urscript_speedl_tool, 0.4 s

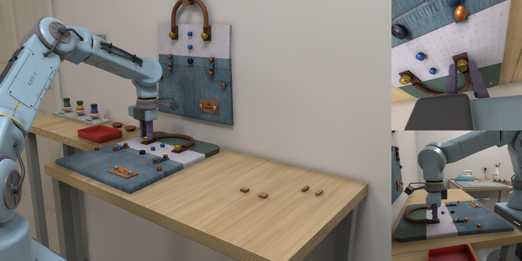R -150 351 1191, 0 100 0, -68 0 73, 21. Camera 393, 0 27 96, 100 1 0

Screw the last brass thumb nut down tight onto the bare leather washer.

speedl(in_tool([0.002, 0.001, 0.000, 0.00, 0.00, -0.04]), a=5)
rq_move(136)
